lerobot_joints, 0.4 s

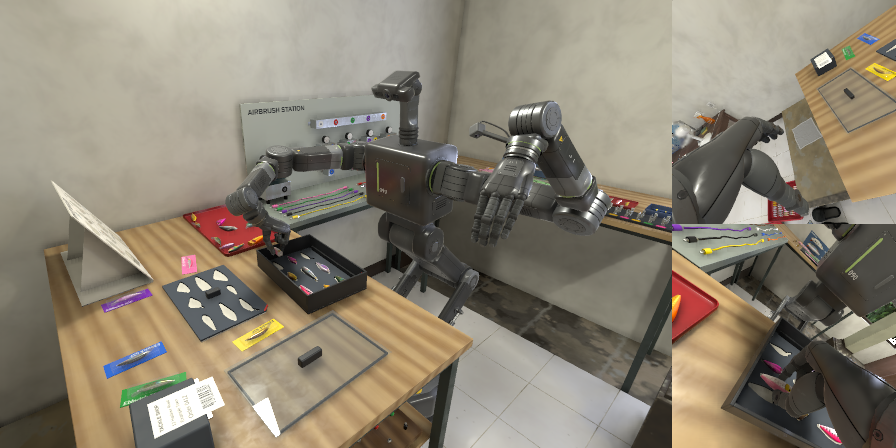R joints 98 18 -102 60 125 -108 -132, 484 -125 71, -1 0 -100, -100 7 1, 5, tips 15 32 124, 16 60 126, 7 45 63, -10 42 56, -22 41 51. L joints 106 91 -53 107 88 -101 23, 351 492 330, 0 0 -100, -98 -17 0, 96, tips 15 12 123, 21 -106 124, 4 -106 125, -13 -107 122, -28 -104 102. Torso joints 239. Base. Camera 995 800 625, -58 -71 -41, -77 63 0
{"right_j1.pos": 97.9, "right_j2.pos": 17.8, "right_j3.pos": -102.1, "right_j4.pos": 60.4, "right_j5.pos": 125.2, "right_j6.pos": -107.6, "right_j7.pos": -132.0, "right_grip.pos": 6, "right_thumb_x.pos": 15.1, "right_thumb_y.pos": 31.8, "right_thumb_z.pos": 124.2, "right_index_x.pos": 15.5, "right_index_y.pos": 59.6, "right_index_z.pos": 125.8, "right_middle_x.pos": 6.8, "right_middle_y.pos": 44.6, "right_middle_z.pos": 63.0, "right_ring_x.pos": -10.4, "right_ring_y.pos": 41.9, "right_ring_z.pos": 56.4, "right_little_x.pos": -21.7, "right_little_y.pos": 40.7, "right_little_z.pos": 51.2, "left_j1.pos": 105.5, "left_j2.pos": 91.3, "left_j3.pos": -53.2, "left_j4.pos": 107.2, "left_j5.pos": 87.8, "left_j6.pos": -101.4, "left_j7.pos": 23.3, "left_grip.pos": 100, "left_thumb_x.pos": 15.1, "left_thumb_y.pos": 12.0, "left_thumb_z.pos": 123.1, "left_index_x.pos": 21.1, "left_index_y.pos": -105.7, "left_index_z.pos": 124.2, "left_middle_x.pos": 4.0, "left_middle_y.pos": -106.2, "left_middle_z.pos": 125.3, "left_ring_x.pos": -12.5, "left_ring_y.pos": -106.9, "left_ring_z.pos": 121.5, "left_little_x.pos": -28.1, "left_little_y.pos": -104.4, "left_little_z.pos": 102.2, "t1.pos": 239.5, "forward.pos": 0.0, "left.pos": 0.0, "turn_left.pos": 0.0}

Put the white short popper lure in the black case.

{"right_j1.pos": 94.4, "right_j2.pos": 17.1, "right_j3.pos": -103.5, "right_j4.pos": 59.5, "right_j5.pos": 122.6, "right_j6.pos": -104.1, "right_j7.pos": -133.7, "right_grip.pos": 0, "right_thumb_x.pos": 15.1, "right_thumb_y.pos": 38.8, "right_thumb_z.pos": 122.2, "right_index_x.pos": 16.5, "right_index_y.pos": 53.6, "right_index_z.pos": 123.8, "right_middle_x.pos": 6.8, "right_middle_y.pos": 44.6, "right_middle_z.pos": 62.9, "right_ring_x.pos": -10.6, "right_ring_y.pos": 42.1, "right_ring_z.pos": 56.2, "right_little_x.pos": -21.7, "right_little_y.pos": 41.7, "right_little_z.pos": 51.2, "left_j1.pos": 105.5, "left_j2.pos": 91.3, "left_j3.pos": -53.2, "left_j4.pos": 107.2, "left_j5.pos": 87.8, "left_j6.pos": -101.4, "left_j7.pos": 23.3, "left_grip.pos": 100, "left_thumb_x.pos": 15.1, "left_thumb_y.pos": 12.0, "left_thumb_z.pos": 123.1, "left_index_x.pos": 21.1, "left_index_y.pos": -105.7, "left_index_z.pos": 124.2, "left_middle_x.pos": 4.0, "left_middle_y.pos": -106.2, "left_middle_z.pos": 125.3, "left_ring_x.pos": -12.5, "left_ring_y.pos": -106.9, "left_ring_z.pos": 121.6, "left_little_x.pos": -28.1, "left_little_y.pos": -104.4, "left_little_z.pos": 102.2, "t1.pos": 239.5, "forward.pos": 0.0, "left.pos": 0.1, "turn_left.pos": 0.0}
